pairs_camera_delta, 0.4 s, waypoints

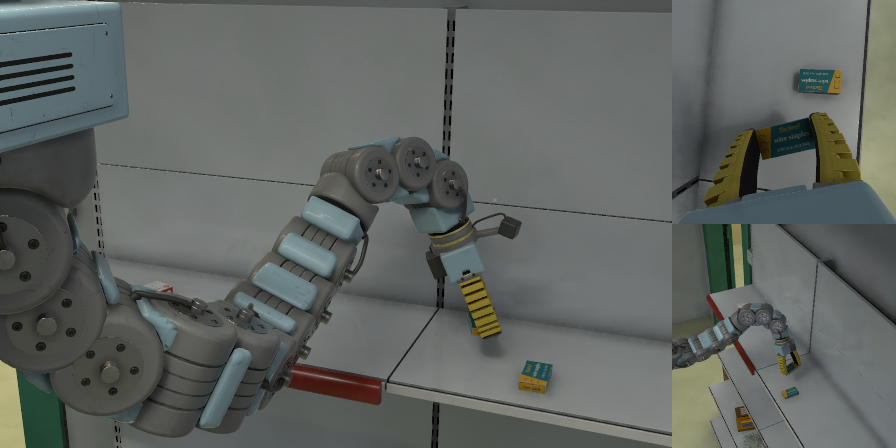R 224 143 1235, 40 88 25, -5 30 -95, 64. Base. Camera 564, 0 -95 -30

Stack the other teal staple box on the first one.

position x=+56 y=+27 z=-58 rotation rx=-0.1 ry=+15.0 rz=+4.6 grip=-5 | base forward=+0 left=+0 turn_left=+0.0
